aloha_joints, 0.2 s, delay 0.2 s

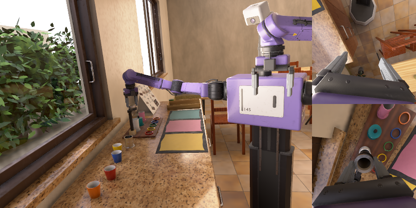R joints 96 102 111 53 -65 -135 -69, 192 -831 210, -6 -12 -99, -90 43 0, 55. L joints 146 32 69 96 95 121 -163, 411 106 375, 0 0 -100, 0 100 0, 94. Torso joints 789. Base. Camera 1218 272 543, -74 -63 -23, -63 77 -10
[2.555, 0.560, 1.210, 1.680, 1.665, 2.118, -2.843, 1.00, 1.671, 1.783, 1.933, 0.920, -1.130, -2.357, -1.211, 0.58, 0.789, 0.000, 0.000, 0.000]

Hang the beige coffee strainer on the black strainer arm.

[2.554, 0.560, 1.210, 1.681, 1.665, 2.116, -2.841, 1.00, 1.627, 1.802, 1.923, 0.935, -1.118, -2.295, -1.237, 0.52, 0.789, 0.000, 0.000, 0.000]
